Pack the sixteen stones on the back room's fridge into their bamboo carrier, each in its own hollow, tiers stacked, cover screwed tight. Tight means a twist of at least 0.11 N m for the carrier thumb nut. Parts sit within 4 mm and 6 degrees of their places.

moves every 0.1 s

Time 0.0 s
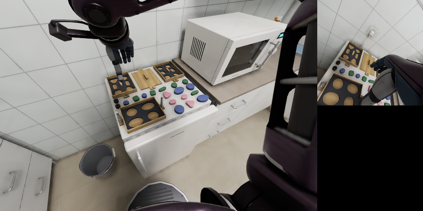C550 R471548328500600500483500598081t513490603i518589604m503590605r489590602l476588586e542491291

R499500499
B501496503
B505485510
B510470519
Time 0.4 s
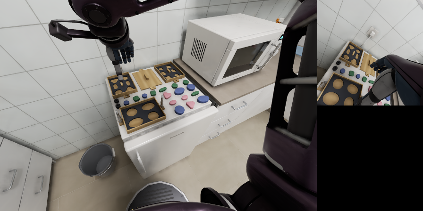C550 R472548328500600500483500598081t513490603i518589604m503590605r489590602l476588586e542491292

B515458527
B518450532
B519446535
B518448534
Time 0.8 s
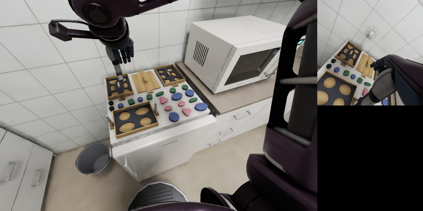C550 R471548328500600500483500598081t513490603i518589604m503590605r489590602l476588586e541491291

B516456529
B512468521
B506481513
hold
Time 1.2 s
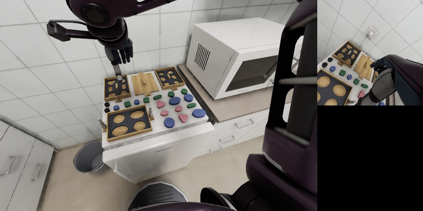C550 R471548327500600500483500598081t513490603i518589604m503590605r489590602l476588586e540491290

hold
hold
hold
hold
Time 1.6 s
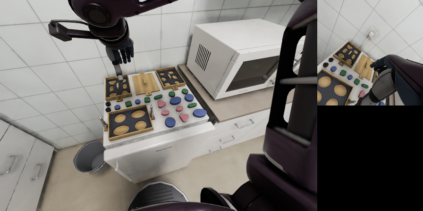C550 R471548328500600500483500598081t513490603i518589604m503590605r489590602l476588586e542491292

hold
hold
hold
hold
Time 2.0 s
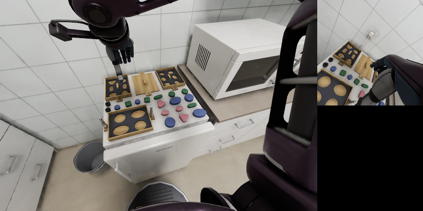C550 R471548328500600500483500598081t513490603i518589604m503590605r489590602l476588586e542491292

Ri501500500r500493501l500499501
Rm501500500r500468497l501483506
Ri502500500m502500500r501447475l505456499
Rr502454458l506447476
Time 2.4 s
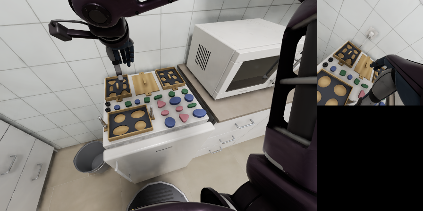C550 R471548328500600500483500598081t513490603i519589604m505590605r491545590l480556590e542491291

Rr502477461l504464460
Rr501495479l502487468
Rr500500491l500500485
Rr500500495l501500496
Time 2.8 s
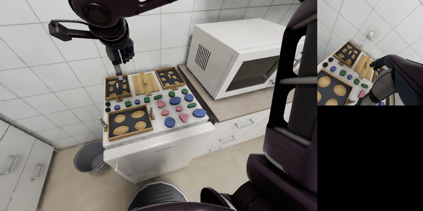C550 R471548328500600500483500598081t513489603i520589604m505590605r491533558l482532553e542491291

R505501500t500511501i500492501m500488500l500501497
R516502502500498500500
R529508505500497500500t500507501m500495500
R540518506500495500500i500498500m500500499
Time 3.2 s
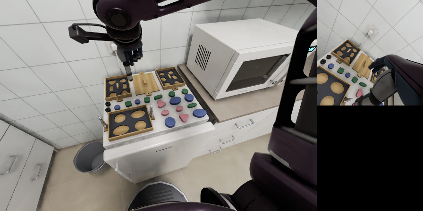C550 R479550329500600500480500598069t513499605i520581605m505580605r492534555l482533550e548492292

R546527507500493500500t500510501i500494501m500495500r500500499l500500499e546516504
R546531507500492500500t500502500i500497500m500497500r500501500l501500500e548520503
R545533507500491499500t500515500i500493500m500493500r500500499l500500499e548524502
R544534507500491499500t500497499i500502499m500501500r500500501l500500501e547529501
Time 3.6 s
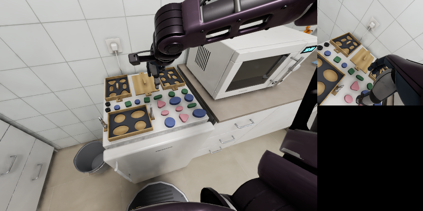C550 R498563333500600500468500595055t513508605i520575606m505575605r492534555l482533550e567500294

R544534507500490500500t500496499i500502500e550538500
R544534507500490500500e551547498
R545535508500490500500e551553494
R545535508500490499500t500498500l500500499e547555488
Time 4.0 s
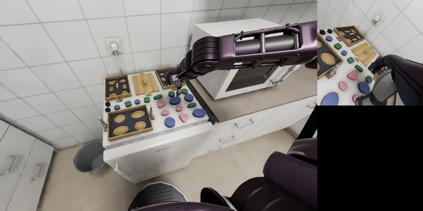C550 R516577336499600500455500589064t513502604i520578606m505578605r492534556l482533551e587518293

R544534507500490499500e541550482
R544534507500490500500e536543476
R544533507500490500500e530538474
R545533508500491500500e525535474
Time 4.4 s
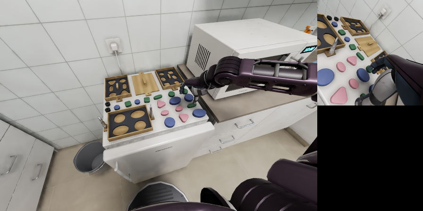C550 R534591339500600500443500582065t512500604i520578606m505578605r492534556l482533550e602536284

R545531508500492499500
R545528508501493499500
R540523506501495499500
R532516505500496500500
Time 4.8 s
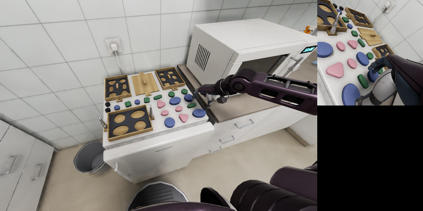C550 R552602342500600500436500577065t512500604i520578606m505578605r492534556l482533550e608546275

R520508503
R508503502
hold
hold
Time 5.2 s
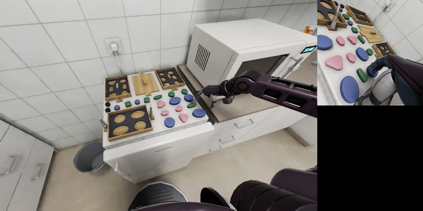C550 R555604343500600500435500576065t512500604i520578606m505578605r492534556l482533550e609547273

hold
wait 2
R498499499
hold
R498499499
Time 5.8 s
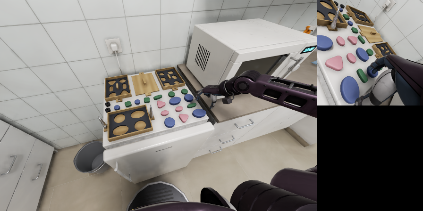C550 R555604343500600500435500576065t512500604i520578606m505578605r492534556l482533550e609547274

hold
hold
hold
R499508499
R498518499500501500500
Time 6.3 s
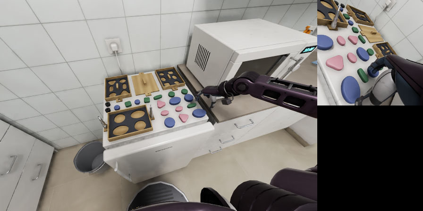C550 R555605343500600500435500576065t512500604i520578606m505578605r492534556l482533550e609548274

R498528498501503500500
R498532498501504500500e499510504
R498532498500503500500
R498529498t500506500i500496500m500495500
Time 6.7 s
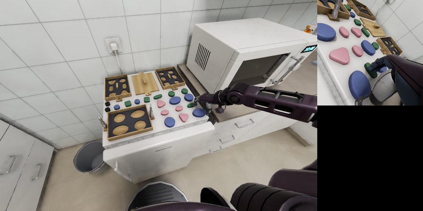C550 R555616343500600500438500579065t512500604i520578606m505578605r492534556l482533550e609550276

R499521499
R499513499m500495500
R499506500t500505500i500496500m500495500
Rt500505500m500495500
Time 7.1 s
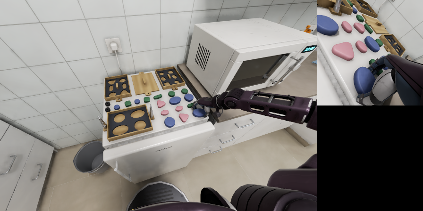C550 R555622342500600500438500579052t513507604i520573606m505571605r492534556l482533550e608551278

Rt500505500i500496500m500495500
Rt500499500i500501500m500495500
Rt500503500i500499500m500499500
Rt500510500i500497500m500497499r500500498l501500499
Rt501517499i500493500m500494499l501500498
Rr500500497
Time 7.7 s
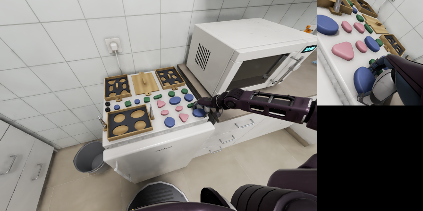C550 R555622342500600500438500579049t513509605i520572606m505569605r492534555l482533549e608551278

Rt501516498i499492499m500492498l501500498
R498495497m500491498r500500498l501500498
R496486494r500500498
R487478486500500499500r500500498l500500498
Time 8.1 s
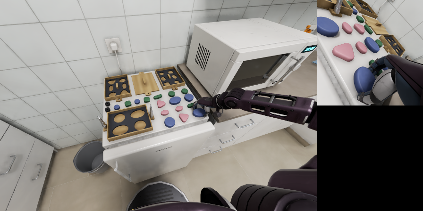C550 R554620341500600500438500579048t513510605i520572605m505568605r492533552l483533547e608551276

R473476477500499499500
R460479473499498499500r500500498l500500498
R452483473498498499500
R449488476498498499500r500500498l500501499
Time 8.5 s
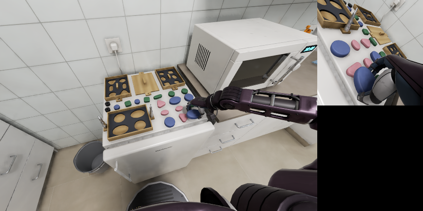C550 R541612332501600499437502578048t513510605i520572605m505568605r492533550l483533544e607549278

R447492479498498499500
R446494481498497499500
R445495483498497499500
R445496484498497499500r500501499l500501499e459494544
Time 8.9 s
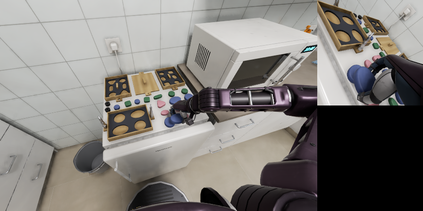C550 R520609324503600497434505575048t513510605i520572605m505568605r492533549l482534544e597547293

R444497485498497499500e452492544
R443499486498497499500
R444500488499497498500
R443500489499497499500t500515498r499501499
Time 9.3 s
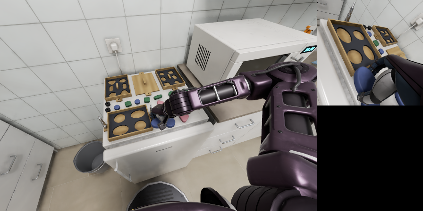C550 R497610318506600494432508573048t513510605i520572605m505568605r492534548l482535543e576546310

R443500490499497499500
R443501492498497499500e440500520
R443502493498497499500e440498515
R444503496499498499500
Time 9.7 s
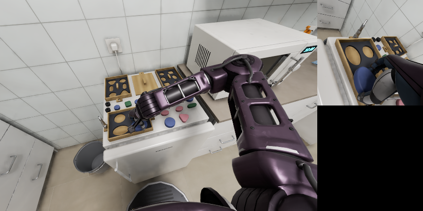C550 R478610315508599492429511570048t512510605i520572605m505568605r491535547l482535543e552546318

R446504499500498499500
R454504502
R465503504500499500500
R479501503
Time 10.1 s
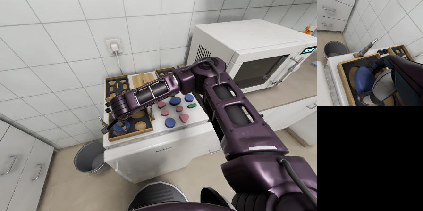C550 R456613315510599491428513568048t512510605i520572605m505568605r491535547l482535543e534549319

R491500502
hold
hold
hold
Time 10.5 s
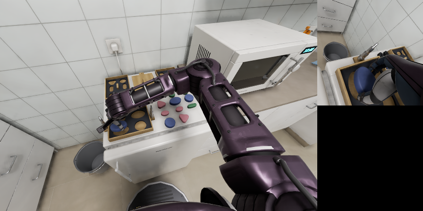C550 R454613316509599491428513568048t512510605i520572605m505568605r491535547l482535543e531550319

hold
hold
hold
R501499499
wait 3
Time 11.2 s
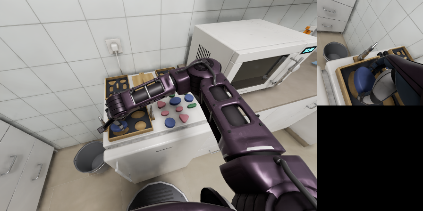C550 R454613316509599491428513568048t512510605i520572605m505568605r491535547l482535543e532550319

R498509499500501500500
R498518500500503500500t501512499i500494500m500494499r500501500
R498520500t500504500i500498500m500498500e495510500
R499514500t500499500i500501500m500501500r500499500e496507499
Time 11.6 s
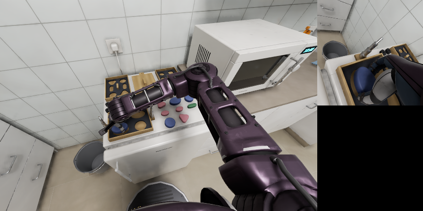C550 R454618316509599491429513570048t512509605i520572605m505569605r491536547l482535543e531553319

R499507499t500497500i500503500m500503500r500499500
R500501499t500494500i500505500m500506500
Rt500495500i500503500r500500502l500499502
Rr500499505l500499504
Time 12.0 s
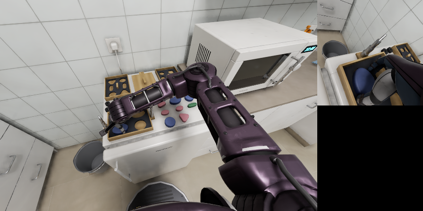C550 R454619317509599491429513570057t512505605i520576605m505574605r492534548l482534543e530553319

Ri500499500
R500494499
R500484499t501498500r500500502l500500501
R505473503501497500500t501487499i500511500m500512500r500500502l500500501
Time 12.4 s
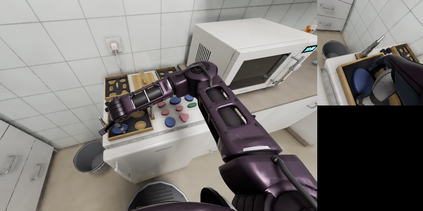C550 R454617316509599491429513570058t512504605i520575605m505575605r492534552l482534547e531551319

R515466509501492500500i500513500m500513500l500500501
R526466516502487500500t500490499r500500502l500500501
R535471523503483500500l500500501e545476497
R541479527503480500500
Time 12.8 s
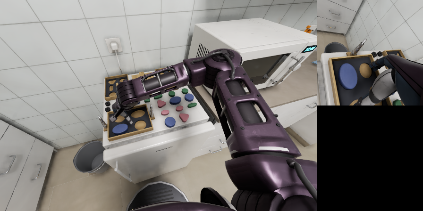C550 R463604323510599496419511558081t513491604i520588605m505587605r492533555l481534548e544542319

R544486528503478500500l501500501
R545492529503476501500
R545496530504474501500
R545499530504473501500
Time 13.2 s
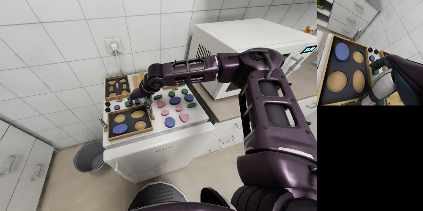C550 R479601334509600502406508534081t513491604i520588605m505587605r492534555l482534549e564542315

R545502529504473502500l500499501
R545504529504473502500
R546507530504474502500
R545509529503475502500
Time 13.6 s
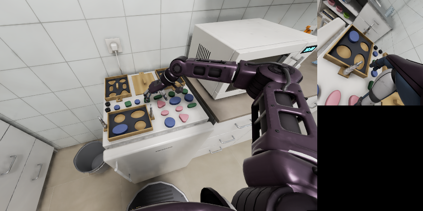C550 R499602348503599510400504494081t513491604i520588605m505587605r492533555l482533550e575550311

R544511529503476502500e505516497
R542513528503478502500
R541515527502481502500
R534516522501486501500
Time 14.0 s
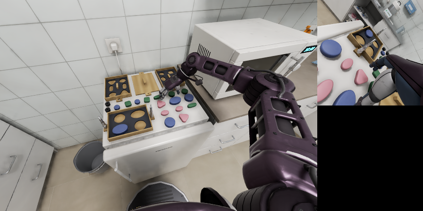C550 R517607360495599513407500464081t513491604i520588605m505587605r492533555l482533550e575556310

R525514517501491501500
R514509510501495500500
hold
R501500500501499499500
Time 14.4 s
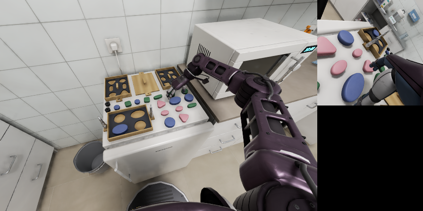C550 R524611365493599513410499456081t513491604i520588605m505587605r492533555l482533550e572560312

hold
hold
R499507499
R499516499
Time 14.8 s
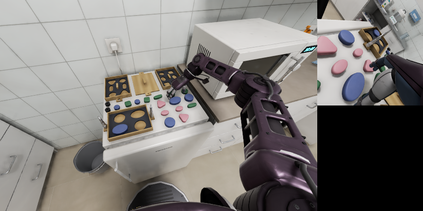C550 R524612365493599513410500456081t513491604i520588605m505587605r492533555l482533550e572560312

R499523499
R499524500t500507501i500494501m500495500
R499519499
R499513499t500506500i500495500m500495500e497502500
